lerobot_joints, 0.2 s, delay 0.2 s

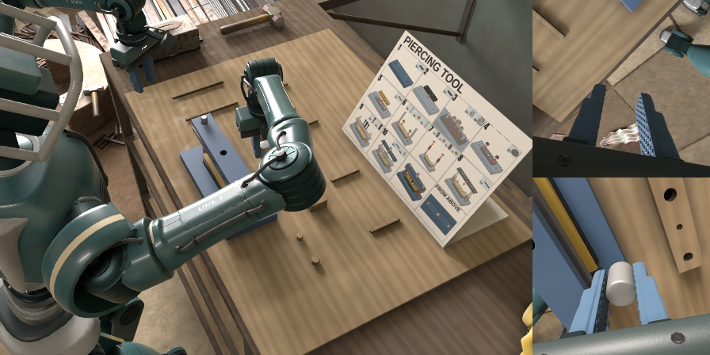R joints 112 26 -111 91 -70 80 -4, 487 -102 169, 0 0 -100, 89 -45 0, 24. L joints 115 51 -98 115 -71 94 -13, 393 201 230, 0 0 -100, -97 -25 0, 31. Torso joints 426. Base. Camera -82 -723 1065, 44 48 -76, 73 -68 -1
{"right_j1.pos": 112.2, "right_j2.pos": 25.9, "right_j3.pos": -110.8, "right_j4.pos": 90.6, "right_j5.pos": -70.1, "right_j6.pos": 79.7, "right_j7.pos": -3.9, "right_grip.pos": 22, "left_j1.pos": 115.4, "left_j2.pos": 51.4, "left_j3.pos": -97.9, "left_j4.pos": 114.7, "left_j5.pos": -70.6, "left_j6.pos": 94.3, "left_j7.pos": -12.8, "left_grip.pos": 28, "t1.pos": 426.0, "forward.pos": 0.0, "left.pos": 0.0, "turn_left.pos": 0.0}

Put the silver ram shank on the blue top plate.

{"right_j1.pos": 113.9, "right_j2.pos": 19.0, "right_j3.pos": -106.4, "right_j4.pos": 95.3, "right_j5.pos": -68.4, "right_j6.pos": 80.4, "right_j7.pos": -1.0, "right_grip.pos": 0, "left_j1.pos": 115.4, "left_j2.pos": 51.4, "left_j3.pos": -97.9, "left_j4.pos": 114.7, "left_j5.pos": -70.6, "left_j6.pos": 94.3, "left_j7.pos": -12.8, "left_grip.pos": 28, "t1.pos": 426.1, "forward.pos": 0.0, "left.pos": 0.1, "turn_left.pos": 0.0}
